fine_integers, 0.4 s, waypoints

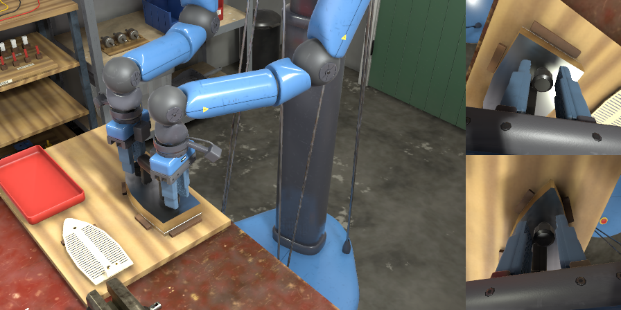R 419 -177 868, 0 0 -100, -100 -8 0, 31. L 459 -23 867, 0 0 -100, 100 9 0, 32. Base. Camera 1129 570 1623, -67 -45 -59, -55 84 -1
41935,-17750,86801,-23113,21245,-48,3132,45938,-2254,86661,-21225,-23129,31,3163,0,0,0

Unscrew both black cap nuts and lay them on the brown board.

41285,-17489,86808,-11956,29044,1,3132,46634,-2530,86679,-28998,-11976,31,3163,4,-20,-2
